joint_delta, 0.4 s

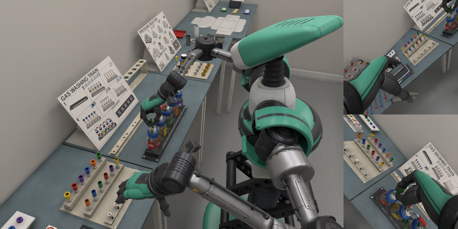R joints 100 35 -88 117 57 -81 74, 482 -15 183, 0 0 -100, 99 16 0, 5, tips 16 35 124, 24 55 126, 6 56 125, -10 41 60, -22 40 54. L joints 110 107 -75 116 105 -79 -8, 378 433 298, -1 0 -100, -94 34 1, 96, tips 15 12 123, 21 -106 124, 4 -106 125, -13 -107 122, -28 -104 102. Torso joints 238. Base. Camera 231 828 908, 15 -77 -62, -98 -18 -2

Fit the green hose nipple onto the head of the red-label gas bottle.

R490499491503479503513495t501505499i499497499m500499499r500500500l500500500 B500500500
